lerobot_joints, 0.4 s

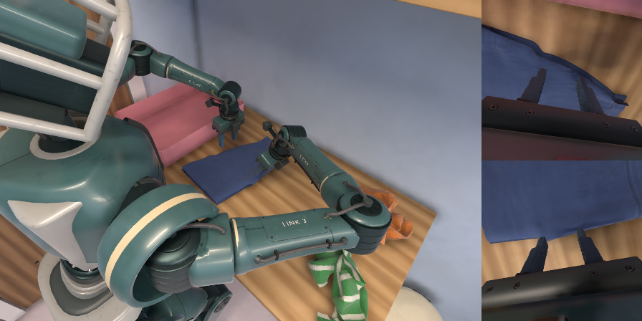R joints 85 37 -98 97 -83 58 -29, 475 -68 836, 3 41 -91, 100 -7 0, 49. L joints 93 26 -107 89 -89 78 149, 488 118 828, 0 7 -100, 100 -7 -1, 50. Torso joints 330. Base. Camera -5 -410 1475, 51 47 -72, 69 -72 2
{"right_j1.pos": 85.3, "right_j2.pos": 37.3, "right_j3.pos": -98.1, "right_j4.pos": 97.4, "right_j5.pos": -83.1, "right_j6.pos": 57.8, "right_j7.pos": -29.4, "right_grip.pos": 45, "left_j1.pos": 93.3, "left_j2.pos": 26.3, "left_j3.pos": -107.2, "left_j4.pos": 89.5, "left_j5.pos": -88.7, "left_j6.pos": 78.2, "left_j7.pos": 148.6, "left_grip.pos": 46, "t1.pos": 330.1, "forward.pos": 0.0, "left.pos": 0.0, "turn_left.pos": 0.0}

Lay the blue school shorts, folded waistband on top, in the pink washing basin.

{"right_j1.pos": 84.5, "right_j2.pos": 36.2, "right_j3.pos": -98.8, "right_j4.pos": 96.7, "right_j5.pos": -84.5, "right_j6.pos": 57.2, "right_j7.pos": -29.2, "right_grip.pos": 45, "left_j1.pos": 92.0, "left_j2.pos": 26.4, "left_j3.pos": -107.3, "left_j4.pos": 89.0, "left_j5.pos": -89.3, "left_j6.pos": 76.7, "left_j7.pos": 148.4, "left_grip.pos": 46, "t1.pos": 330.1, "forward.pos": 0.0, "left.pos": 0.0, "turn_left.pos": 0.0}
